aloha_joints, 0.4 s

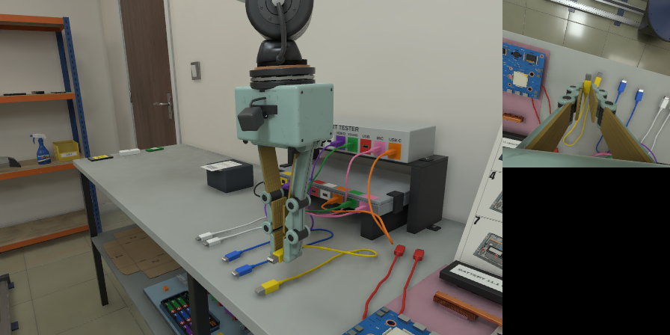R joints 44 37 100 0 43 129, 593 -546 94, 0 0 -100, -12 99 -1, 14. Torso joints 22. Camera 268 -917 343, 56 79 -25, 81 -59 -4
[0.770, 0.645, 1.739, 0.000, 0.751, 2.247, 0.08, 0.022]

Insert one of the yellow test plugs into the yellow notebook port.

[0.693, 0.568, 1.685, 0.001, 0.890, 1.661, 0.00, 0.022]
